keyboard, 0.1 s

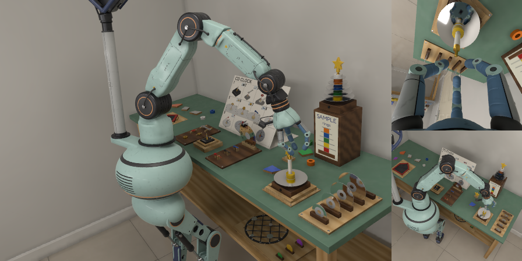R 274 570 1076, 25 95 -19, 84 -11 54, 37, tips 0 -26 147, 23 13 147, -23 14 146. Base. Camera 742, -6 39 92, 99 15 0

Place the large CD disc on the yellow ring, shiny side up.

> d24 f6 s12 k1 x7
